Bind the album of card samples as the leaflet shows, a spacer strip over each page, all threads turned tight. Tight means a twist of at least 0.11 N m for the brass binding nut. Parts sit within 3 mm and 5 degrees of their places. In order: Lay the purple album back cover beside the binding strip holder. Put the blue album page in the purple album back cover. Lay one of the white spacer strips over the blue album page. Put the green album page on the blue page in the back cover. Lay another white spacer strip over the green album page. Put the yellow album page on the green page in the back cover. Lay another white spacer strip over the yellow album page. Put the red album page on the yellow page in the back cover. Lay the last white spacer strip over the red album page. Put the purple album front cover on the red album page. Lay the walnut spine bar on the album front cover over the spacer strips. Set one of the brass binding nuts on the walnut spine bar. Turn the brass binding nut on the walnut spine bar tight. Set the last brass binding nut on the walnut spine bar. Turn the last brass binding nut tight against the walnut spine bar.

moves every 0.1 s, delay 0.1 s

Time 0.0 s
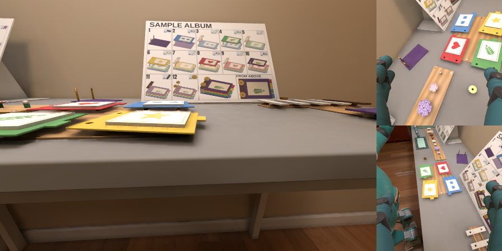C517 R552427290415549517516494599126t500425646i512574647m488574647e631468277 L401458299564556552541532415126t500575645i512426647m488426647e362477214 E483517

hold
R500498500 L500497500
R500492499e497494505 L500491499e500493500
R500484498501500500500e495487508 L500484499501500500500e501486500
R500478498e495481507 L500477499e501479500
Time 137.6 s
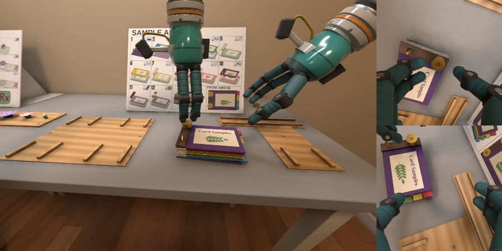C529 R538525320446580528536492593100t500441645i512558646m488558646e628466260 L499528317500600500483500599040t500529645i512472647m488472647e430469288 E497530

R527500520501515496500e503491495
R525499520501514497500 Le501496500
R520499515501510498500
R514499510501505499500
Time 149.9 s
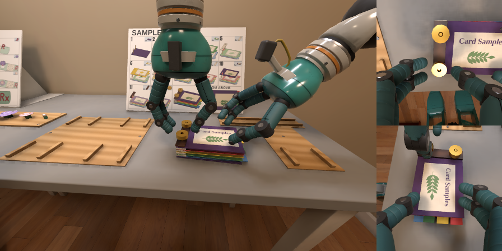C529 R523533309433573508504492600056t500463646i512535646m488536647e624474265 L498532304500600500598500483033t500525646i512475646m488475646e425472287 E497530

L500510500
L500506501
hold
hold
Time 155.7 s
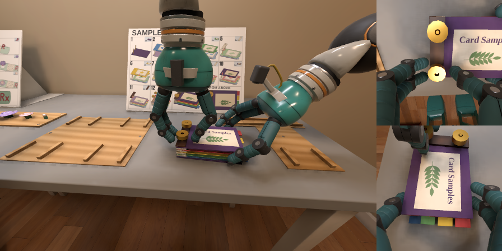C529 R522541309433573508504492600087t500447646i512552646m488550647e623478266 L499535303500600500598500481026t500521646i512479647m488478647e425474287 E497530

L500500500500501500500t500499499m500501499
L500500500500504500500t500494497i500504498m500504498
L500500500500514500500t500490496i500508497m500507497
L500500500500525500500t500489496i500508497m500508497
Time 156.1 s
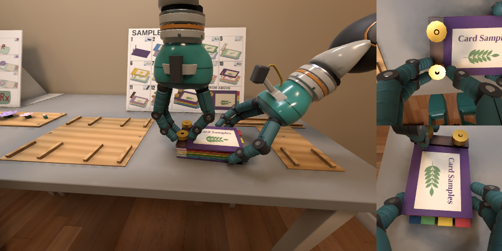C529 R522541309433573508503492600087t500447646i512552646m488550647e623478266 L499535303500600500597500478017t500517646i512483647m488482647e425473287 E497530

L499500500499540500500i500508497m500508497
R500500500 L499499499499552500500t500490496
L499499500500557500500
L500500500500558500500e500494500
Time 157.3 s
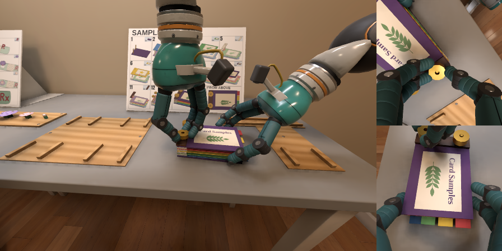C529 R523540309433573508504492600087t500447646i512552646m488550647e623478266 L498535303500600500411500454015t500515645i512485646m488483646e425470287 E497530

L501500501499558500500e501496500
L502500501500556499500
L502499501500542499500
L501500500500528500500
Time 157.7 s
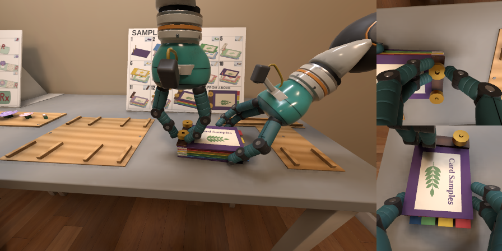C529 R523540309433573508504492600087t500447646i512552646m488550647e623478265 L498535303500600500406500535015t500516645i512485646m488484646e424470287 E497530

L501500500500521500500
L501499500500519500500
L501499500500519500500
L502499500500519500500
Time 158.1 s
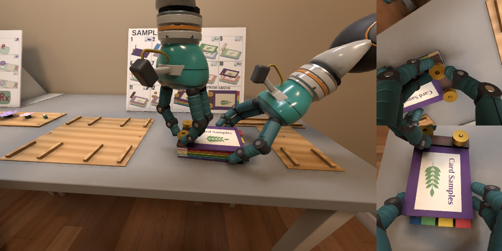C529 R523541309433573508504492600087t500447646i512552646m488550647e623478265 L497535303500600500420500560014t500515645i512485646m488484646e425470287 E497530

L501500500500519500500
L501500500500519500500
L501500500500519500500
L501499500499519500500
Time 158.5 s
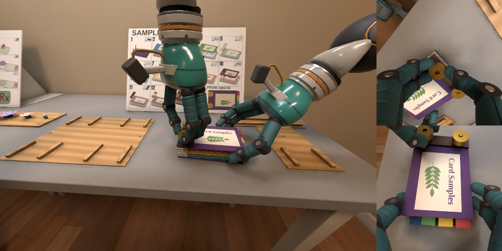C529 R523541309433573508503492600087t500447646i512552646m488550647e623478266 L498535303500600500444499583014t500515645i512485646m488484646e425470287 E497530

L501499500499519500500
L501500500500522499500e500496500
L501500500500536499500
L501499500500550500500
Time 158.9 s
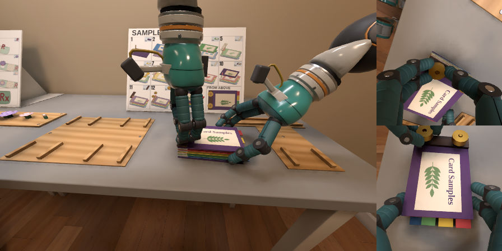C529 R523541309433573508503492600087t500447646i512552646m488550647e623478265 L498535303500600500468500595014t500515645i512485646m488484646e425469287 E497530

L501500500500556500500
L501500500500558500500
L501500499500559500500
L501499499500557500500e501496501
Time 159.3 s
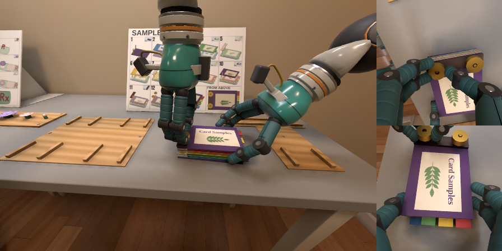C529 R523541309433573508503492600087t500447646i512552646m488550647e623478266 L498535304500600500546500589014t500515645i512485646m488483646e425469287 E497530

L500499499499548500500
L500499500499537500500
L500499500500521500500
hold
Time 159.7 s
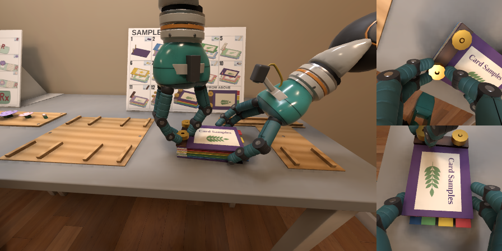C529 R522540309433573508503492600087t500447646i512552646m488550647e623478266 L498534303500600500593500536014t500515645i512485646m488483646e425468288 E497530

L500500499500501500500
L500500500
hold
Lt500492497i500505499m500506499
Lt500497499i500502499m500502499
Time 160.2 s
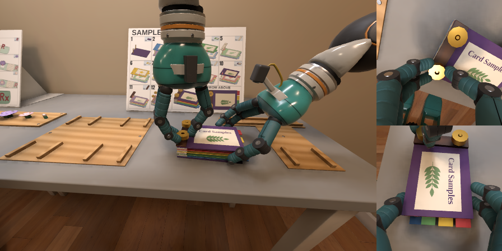C529 R522540309433573508503492600087t500447646i512552646m488550647e623478266 L499535303500600500596500530015t500515645i512485646m488483646e426468288 E497530

L500500500500499500500t500501500i500499500m500499500
L500500500500498500500t500502500i500498500m500498500
L500499500500497500500t500503500i500497500m500497500
L500499500500488500500t500504500i500497500m500497500
L500499500500476500500t500503500i500497500
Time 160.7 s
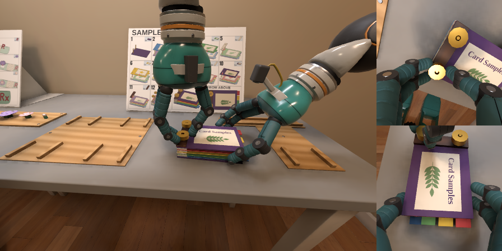C529 R522540309433573508503492600087t500447646i512552646m488550647e623478266 L499534303500600500594500535020t500518645i512482646m488480647e426468288 E497530

L499499500500462500500m500500499e500498500
L499499500500450500500
L499499501500446500500t500501500m500501500
L500499501500445500500t500502500m500499501
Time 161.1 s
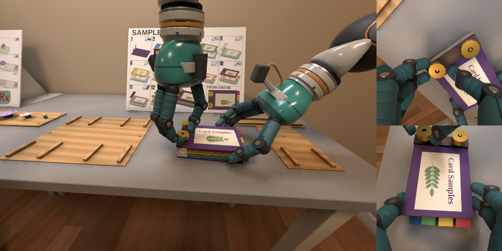C529 R522540309433573508503492600087t500447646i512552646m488550647e623478266 L498534303500600500564500577024t500521645i512479647m488480646e425468287 E497530

L500499500501445501500i500499500e500498500
L499500500501445501500
L499500500500445500500
L499500500500444499500
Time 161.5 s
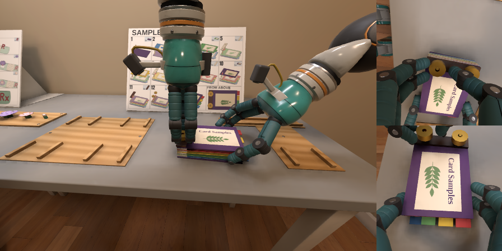C529 R522540309433573508503492600087t500447646i512552646m488550647e623478266 L498534303500600500477500597027t500522645i512479647m488479647e425469287 E497530

L499500500500445500500e499499500
L499500499500445500500
L500500499500445500500
L500500499500445500500
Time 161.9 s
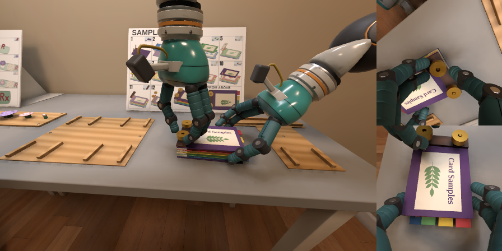C529 R523540309433573508503492600087t500447646i512552646m488550647e623478266 L498534303500600500418500557027t500522645i512479647m488479647e425468287 E497530

L500500500500445500500e501499500
L500500500501444500500
L500499500501444500500
L500500499500445500500
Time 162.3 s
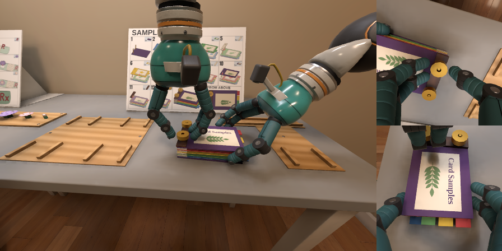C529 R522540309433573508503492600087t500447646i512552646m488550647e623478266 L498534303500600500403500477027t500522645i512478647m488479647e424469287 E497530

L501500499500445500500
L501500499500445500500e501500500
L500500500500445500500
L500500500500445500500
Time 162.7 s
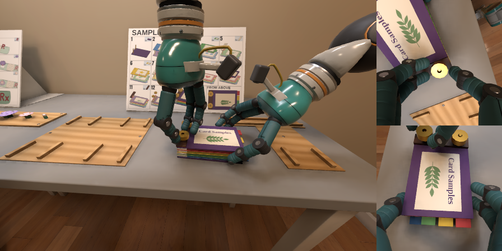C529 R522540309433573508503492600087t500447646i512552646m488550647e623478266 L498534303500600500452500412027t500522645i512478647m488479647e425470287 E497530

L501501500500445500500
L501500500500445500500e501500500
L501500500501445500500
L500501501501445500500
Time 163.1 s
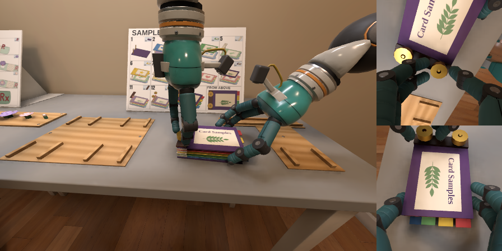C529 R522540309433573508503492600087t500447646i512552646m488550647e623478266 L498534303500600500533500405027t500522645i512478647m488479647e425471287 E497530

L500502500500445500500
L500501501500446500500
L501501501500454500500e501500500
L501501500500464500500
